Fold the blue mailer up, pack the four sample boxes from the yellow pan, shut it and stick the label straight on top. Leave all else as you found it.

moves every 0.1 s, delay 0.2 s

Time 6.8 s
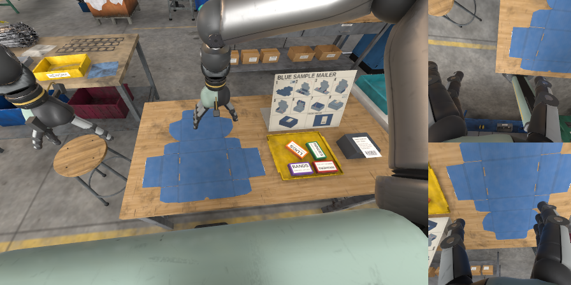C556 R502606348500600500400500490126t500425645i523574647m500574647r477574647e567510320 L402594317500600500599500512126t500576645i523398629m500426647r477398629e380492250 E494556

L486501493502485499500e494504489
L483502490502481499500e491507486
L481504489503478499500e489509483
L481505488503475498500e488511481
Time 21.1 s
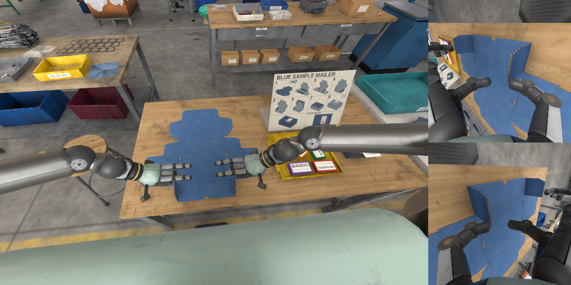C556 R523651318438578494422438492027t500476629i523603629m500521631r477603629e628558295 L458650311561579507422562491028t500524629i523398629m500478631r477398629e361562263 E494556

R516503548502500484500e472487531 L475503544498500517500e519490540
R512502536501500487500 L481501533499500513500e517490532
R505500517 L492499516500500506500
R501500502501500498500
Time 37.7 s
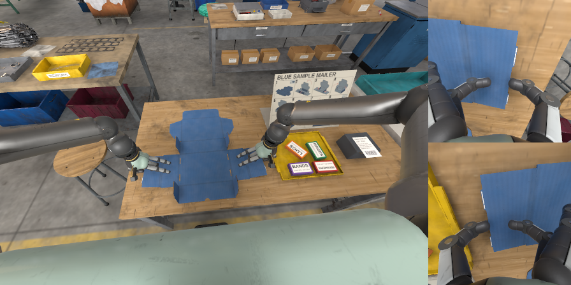C556 R556670339493600499401493490029t500475631i523603629m500522631r477603629e614556309 L423670326506600501401506490028t500524631i523398629m500478631r477398629e372562282 E494556

Lt500492495
Lt500492495
Rt500508496 Lt500492495
R493495499500499500500 L507494500500500500500
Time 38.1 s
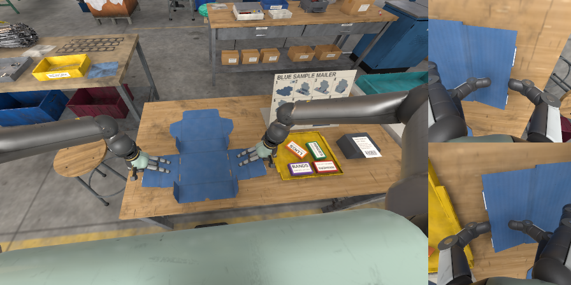C556 R556670339494600500401494491028t500476629i523603629m500522631r477603629e614556309 L422670327506600501401506490027t500523629i523398629m500478631r477398629e372562282 E494556

R490486498500499498500t500509496 L512485500500500502500
R485479497501500497500t500509496 L518479500500500503500e511489516
R480479496501500496500 L522479501500501504500
R475482496500499497500 L526482501500501503500
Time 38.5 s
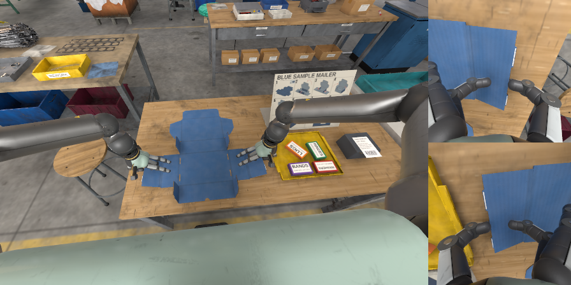C556 R555666339496600500401496490028t500477628i523603629m500522631r477603629e612554311 L424666327503600501401503489027t500524628i523398629m500478631r477398629e374559285 E494556

R472485496e477492516 L528486502t500492498
R481492497t500507499 L518493501
R503501499t500504501 L497501499t500496501
R520505501500500503500t500501503 L481505497500500497500t500499503
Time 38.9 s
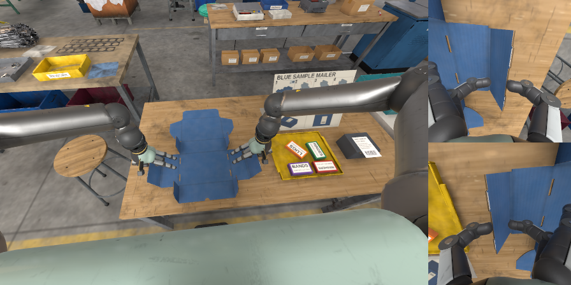C556 R545658338500600500401500490022t500482624i523603629m500522631r477603629e605550316 L433658328500600501401500490022t500518624i523398629m500478631r477398629e379556291 E494556

R528505502499501508500t500499504 L473505495500500492500t500501504
R526503501499500510500t500496503 L475503495501500491500t500504504
R514500499500500506500t500494502 L487500497t500506502
L496499499
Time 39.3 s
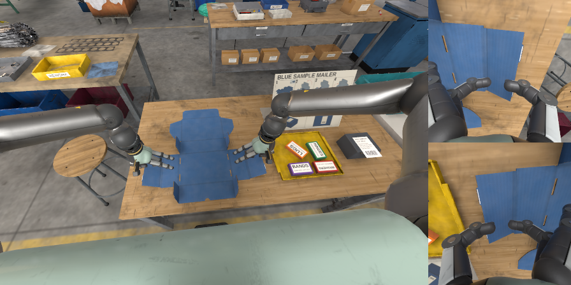C556 R554660339493600499401493490021t500483627i523603629m500522631r477603629e617551307 L425660326507600500401507490021t500517627i523398629m500478631r477398629e370557280 E494556

Rt500496501 L500500500500500499500
L500500500
hold
hold
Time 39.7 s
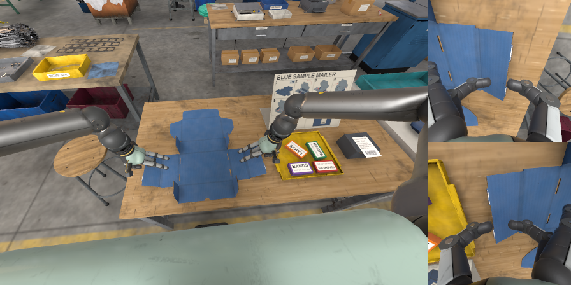C556 R556660339489599499401489490026t500478629i523603629m500522631r477603629e618552306 L423660326510599501401510490026t500522629i523398629m500478631r477398629e369557279 E494556

Lt500506507i500504503m500507503r500504503
Lt500509509i500515511m500499504r500515511
Lt500508508i500517512m500497504r500517512
Lt500505505i500518511m500493504r500518511
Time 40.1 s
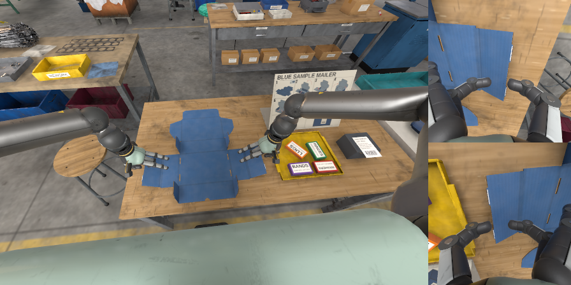C556 R556660339489599499401489490027t500478629i523603629m500522631r477603629e618552306 L423660326510599501401510490026t500525632i523400631m500481633r477400631e369557279 E494556

Lt500503503i500519510m500494504r500519510
Li500518508m500495504r500518508
Li500515506m500495504r500515506
Li500511503m500495504r500511503
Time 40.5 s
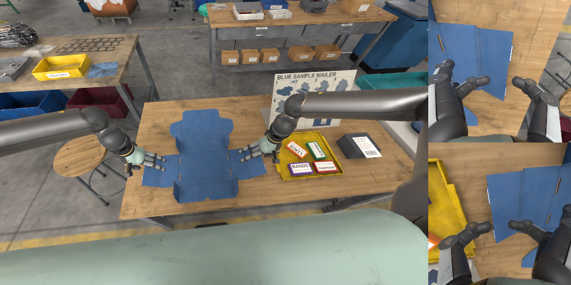C556 R556660339489599499401489490027t500478629i523603629m500522631r477603629e618552306 L423660326510599501401510490040t500532639i523422645m500474638r477422645e369557279 E494556

Li500508501m500495503r500508501
Lt500503501i500506501m500495503r500506501
Lt500508504i500506500m500494503r500506500
Lt500509504i500507500m500494503r500507500
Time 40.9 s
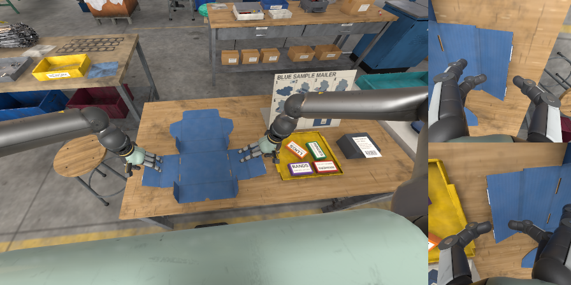C556 R556660339489599499401489490027t500478629i523603629m500522631r477603629e618552306 L423660326510599501401510490048t500533641i523437649m500468642r477437649e369557279 E494556

Li500506500m500494503r500506500
Li500506500r500506500
L500500500i500506499r500506499
Li500506499m500499500r500506499
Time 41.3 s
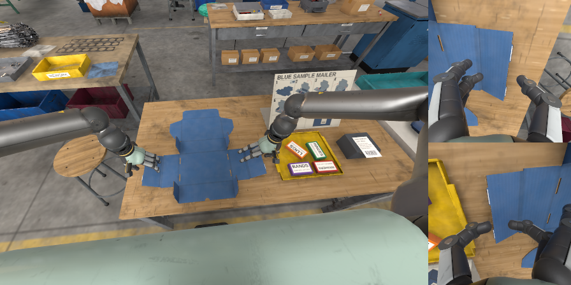C556 R556660339489599499401489490027t500478629i523603629m500522631r477603629e618552306 L423660326510599501401510490064t500542644i523444650m500460646r477444650e369557279 E494556

Li500506499r500506499
Li500506499r500506499
Li500506498r500506498
Li500506498r500506498
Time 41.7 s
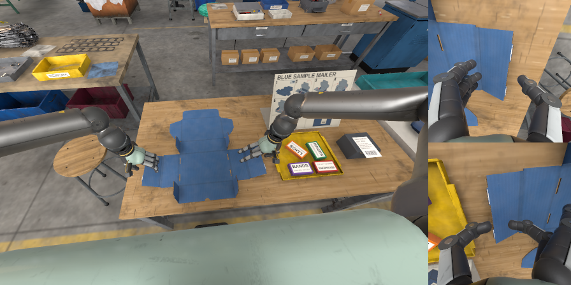C556 R556660339489599499401489490027t500478629i523603629m500522631r477603629e618552306 L423660326510599501401510490066t500543645i523452649m500459646r477452649e369557279 E494556

R502502499499500504500 L512498498500500501500
R505505498498500512500 L534496497500500502500
R507507498498500518500 L550494496500500503500e527502534
R508508498498500521500 L555493495500500504500e533501538
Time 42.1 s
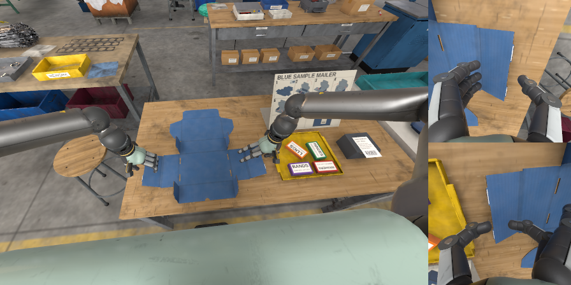C556 R556661339485599498402485490027t500477629i523603629m500522631r477603629e622553302 L427660326510600501401510490066t500543645i523459647m500459646r477459647e373558283 E494556

R506508498499500520500 L555496495500500503500e538502538
R504508498499501517500 L557501495500500502500
R501508499499500515500 L557505496499500503500
R499509499499500514500 L560507497499500503500e561506537
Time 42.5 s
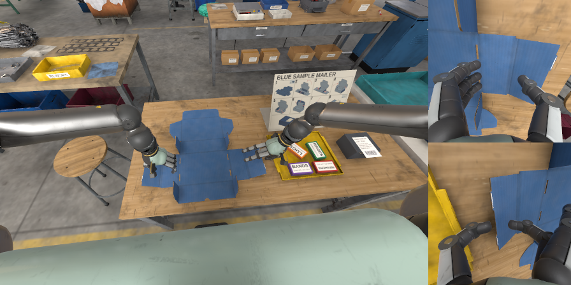C556 R558665338457590496410457491027t500477629i523603629m500522631r477603629e629557292 L451658324505600501401505490066t500543645i523459647m500459646r477459647e388559299 E494556

R497508499499500512500 L560508497500500502500e563499532
R495506499499500511500 L558510496501500502500e560504524
R491504499499500508500 L550512494e552511515
R485501498 L541515492
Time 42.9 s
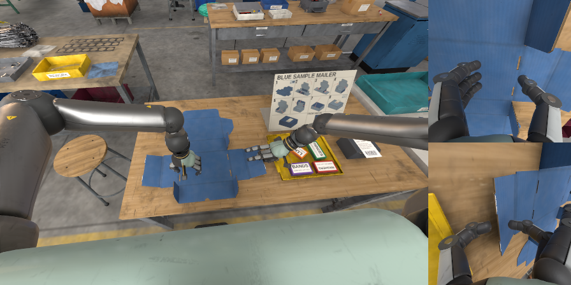C556 R557668338440580494421439492027t500477629i523603629m500522631r477603629e630562290 L477662323500600500401500490066t500543645i523459647m500459646r477459647e415561313 E494556

R481500500 L528517493
R480500503 L514518496
R480499506500501499500 L504515498
R478498509501501498500 L500508499
